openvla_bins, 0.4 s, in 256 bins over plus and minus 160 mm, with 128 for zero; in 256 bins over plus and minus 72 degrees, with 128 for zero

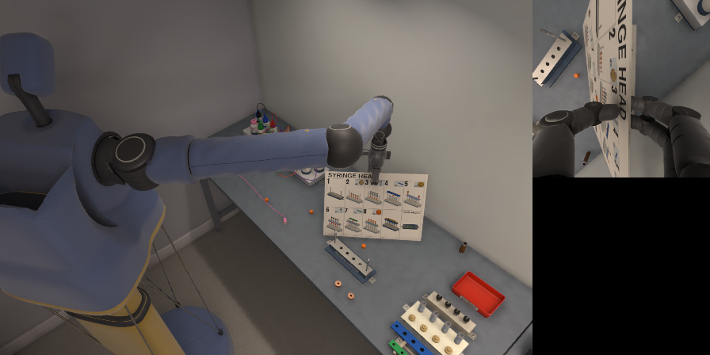R 459 6 1582, 10 71 70, 22 -70 68, 4, tips 0 -14 158, 15 12 159, -15 13 161. Base. Camera 1402, -10 -71 -70

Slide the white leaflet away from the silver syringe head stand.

141 129 125 129 137 137 0 128 127 129 128 128 128 128 127 128 128 128 128
